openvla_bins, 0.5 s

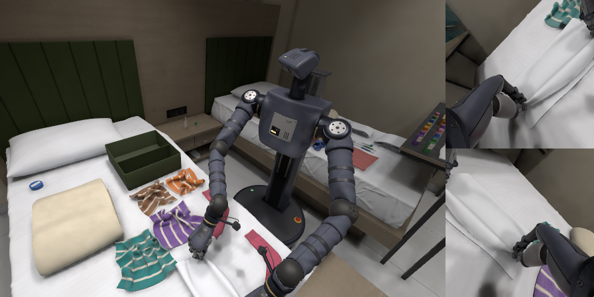R -85 427 837, -10 85 53, -60 37 -71, 0, tips 18 39 125, 22 53 126, 8 51 126, -12 47 122, -28 49 109. L 79 542 689, -12 83 54, 87 -18 46, 0, tips 17 -38 125, 22 -53 127, 5 -51 126, -12 -47 122, -28 -49 109. Base. Camera 1437, 7 -83 -56

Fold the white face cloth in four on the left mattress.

129 134 133 135 131 124 0 128 128 128 128 128 128 128 128 128 128 128 128 128 128 128 129 134 133 131 133 121 0 128 128 128 128 128 128 128 128 128 128 128 128 128 128 128 128 128 128
